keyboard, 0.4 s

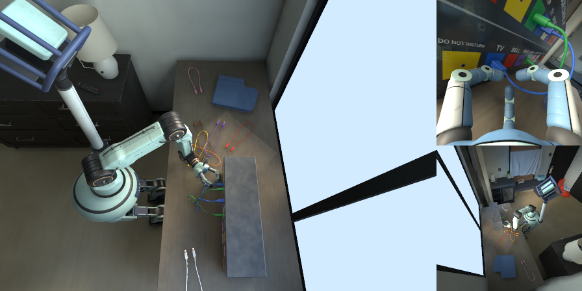R 32 1144 327, 66 2 -75, -75 5 -66, 25, tips 0 -19 133, 18 11 132, -18 11 132. Base. Camera 1208, 4 89 45, 100 -5 0

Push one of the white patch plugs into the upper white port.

> a29 w8 x2
